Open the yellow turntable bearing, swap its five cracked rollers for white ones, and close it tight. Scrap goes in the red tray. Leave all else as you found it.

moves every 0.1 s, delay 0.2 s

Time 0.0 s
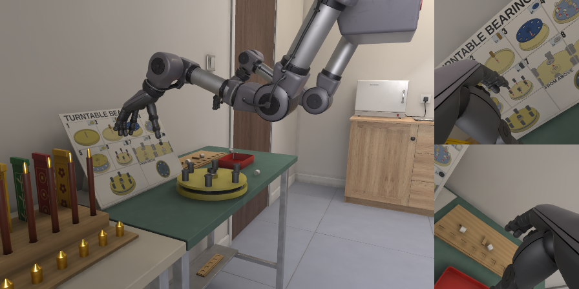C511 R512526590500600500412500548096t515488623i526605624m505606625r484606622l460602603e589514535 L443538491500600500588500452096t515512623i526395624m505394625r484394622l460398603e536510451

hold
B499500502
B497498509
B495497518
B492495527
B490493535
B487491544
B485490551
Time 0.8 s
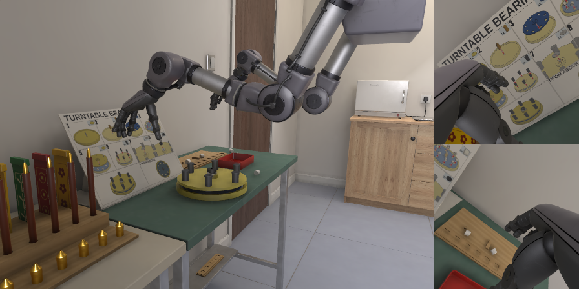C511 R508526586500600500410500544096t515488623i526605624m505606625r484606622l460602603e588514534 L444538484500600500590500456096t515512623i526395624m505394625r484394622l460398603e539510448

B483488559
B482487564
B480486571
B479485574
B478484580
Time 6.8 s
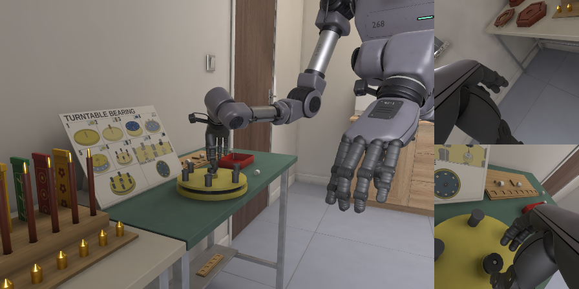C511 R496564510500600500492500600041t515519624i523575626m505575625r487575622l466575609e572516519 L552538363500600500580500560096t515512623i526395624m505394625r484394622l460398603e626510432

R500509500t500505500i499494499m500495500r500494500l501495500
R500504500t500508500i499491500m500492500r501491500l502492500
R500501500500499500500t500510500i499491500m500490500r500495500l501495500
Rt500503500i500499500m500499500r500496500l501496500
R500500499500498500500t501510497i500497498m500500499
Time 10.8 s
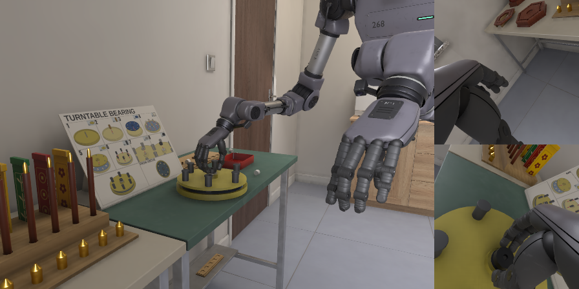C511 R497570511501600499411501454036t515522624i523572626m505572625r487573622l466573609e587514564 L552538363500600500580500560096t515512623i526395624m505394625r484394622l460398603e626510432

R498500499501562500500
R498500499501562500500i500499500r500499500
R498500499501562500500t500503501i500495500m500496500r500496500l501496500
R499500499501562500500t500504501i499494500m500495500r500494500l501495500
R499499499502554499500t500504500m500495500l501495500
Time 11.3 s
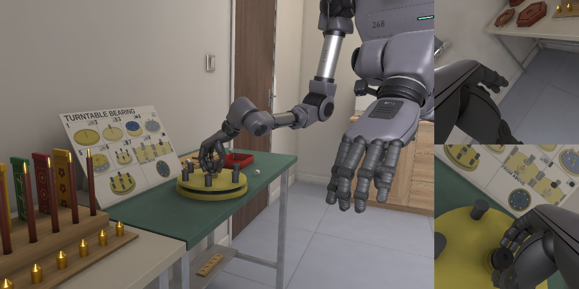C511 R496571511500600499418501557036t515521624i523572626m505572625r487573622l466573609e589521536 L552538363500600500580500560096t515512623i526395624m505394625r484394622l460398603e626510432

R499499500502544499500t500501500i500498500m500500499r500496500l501496500
R501499500501520499500t501507498i500496499m500498499r500495500l501495500
R502500500501491499500t501513497i499493498m500496499
R503501500501466499500t501515496i499492498m500495499
R502500500500450500500t500512497
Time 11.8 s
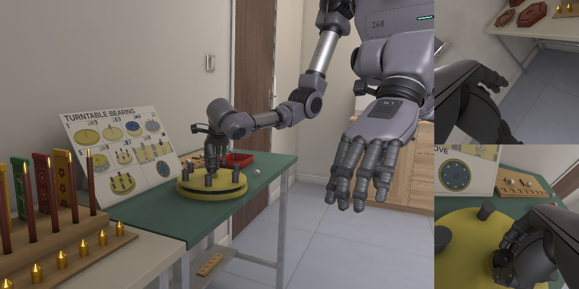C511 R495570511499600500485500599027t515526624i522567626m505570625r488565622l468566609e574516520 L551538363500600500580500560096t515512623i526395624m505394625r484394622l460398603e626510432

R503500501500442500500t500513496i499492497
R503500501500439500500t500515496i499489497m500493498r500499500l500499500
R502500501500439500500r500498500l500498500
R502500502500438500500t500514496
R502500503500438500500i499490497
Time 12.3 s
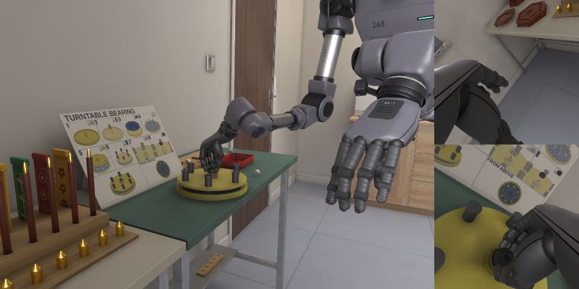C511 R496571510501600500416501554024t516528624i522567625m505569625r488563622l468563609e589521535 L552538363500600500580500560096t515512623i526395624m505394625r484394622l460398603e626510432

R502500503499439500500t500512497i499492498m500494498
R501500503499441500500t500511497m500495498
R501500503499440500500t500510498m500495499
R500500503500442500500t499509498i499493498
R499500503500443500500t499508498
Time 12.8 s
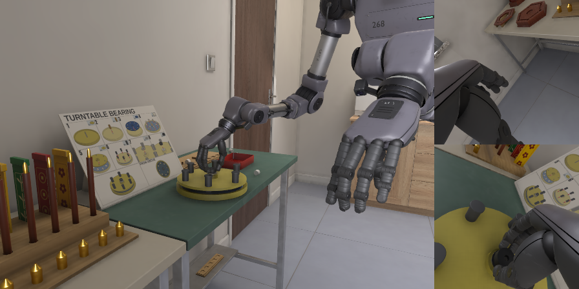C511 R497571511500600501414501449024t516528624i522566625m505568625r488561622l469562609e587514564 L552538363500600500580500560096t515512623i526395624m505394625r484394622l460398603e626510432

R499500503499441499500i500494499
R498500503499441499500t499507499m500496499
R498500503500439499500
R498500502500438499500t499505499i500495499
R498500501500443499500t499503499i500497499m500497499
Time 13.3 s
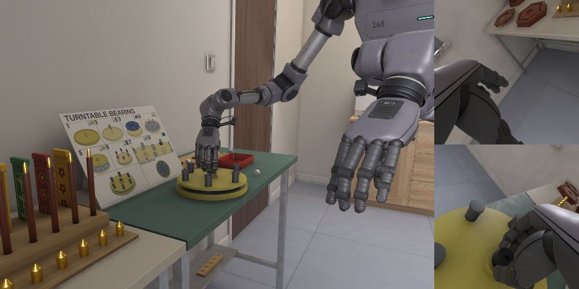C511 R497571512500600501501501400025t515528624i522567626m505569626r488561622l469562609e565504569 L552538363500600500580500560096t515512623i526395624m505394625r484394622l460398603e626510432

R498500500500453499500t500500499i500499500m500499500
R499499500500467499500t500499500i500501500m500501500r500501500l500501500
R499499500501485499500t500499500
Rt500499500i500501500m500501500r500502500l500502500
Rt500499500m500501500r500502500
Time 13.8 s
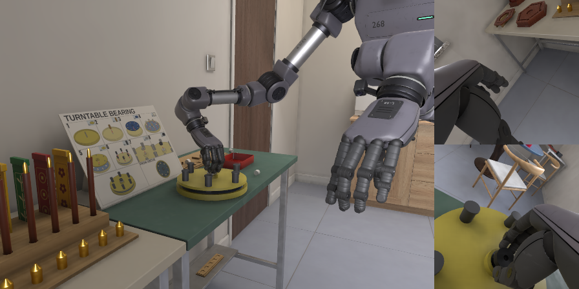C511 R496570512500600499578500438027t515526624i522568626m505569626r488561622l469562609e550503544 L552538363500600500580500560096t515512623i526395624m505394625r484394622l460398603e626510432

Rt500496500i500504500m500504500r500505500l499504500
R500500500m500505500l499504500
Rm500502500r500504500l499504500
R500500500500506500500m500499499r500505500l499506500
R500500500500518500500t500499500r499506500l499506500
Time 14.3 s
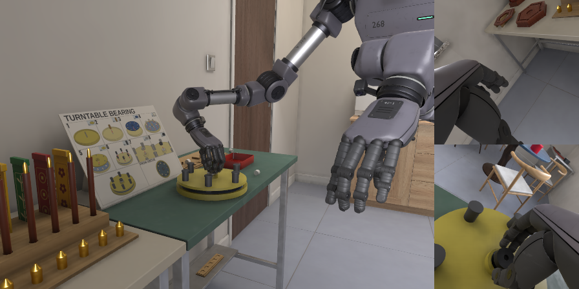C511 R496570512500600500580500440035t515523624i523572626m505574626r488566622l468566609e549503542 L552538363500600500580500560096t515512623i526395624m505394625r484394622l460398603e626510432

R501500501500533501500i500500499
R502501501500548501500m500499500
R502501500499558500500
R502500499499561500500
R502499498499561500500
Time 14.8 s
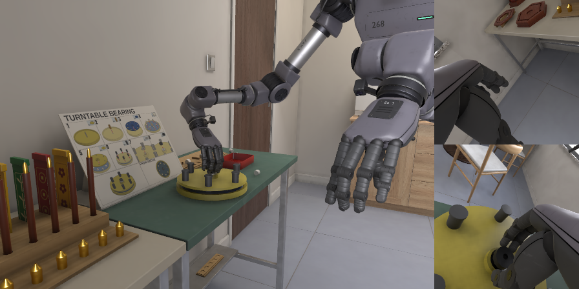C511 R496570512499600501547502412036t515522624i523573625m505573625r487573622l466573609e556504556 L552538363500600500580500560096t515512623i526395624m505394625r484394622l460398603e626510432

R502500498499560501500
R502500498499558501500
R501500497499557501500
R500499497499558502500
R500499497500560502500
